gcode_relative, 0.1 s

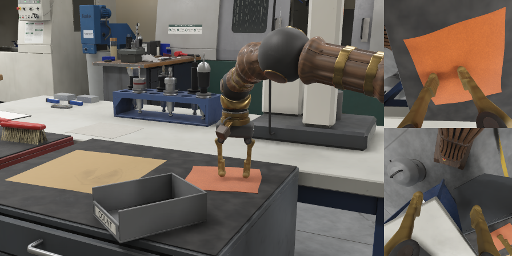R 364 15 1032, 0 0 -100, 0 100 0, 100. L 581 390 902, 0 0 -100, 48 88 0, 42. Camera -406 832 1250, 92 -31 -22, -32 -95 0

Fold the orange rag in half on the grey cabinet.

T2 G91 G1 X-0.5 Y0.2 Z-2.4
